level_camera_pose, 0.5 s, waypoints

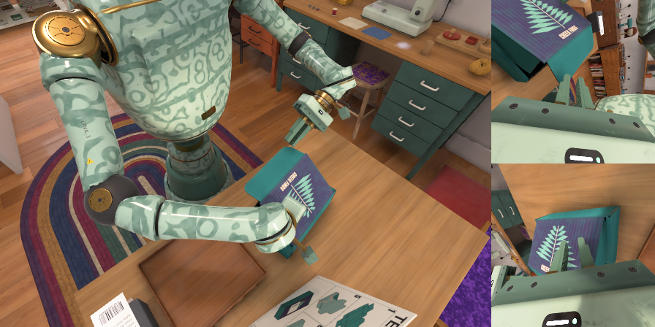R 119 614 293, 37 81 45, -51 58 -63, 20. L 129 550 510, -63 55 -56, -70 -71 9, 13. Base. Camera 746, 0 79 61, 100 0 0
R530654323537581545449558437020 L532638378437555444430429509013 B500500500

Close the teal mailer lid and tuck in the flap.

R530653323537581545449558437020 L528632370469587461406477526013
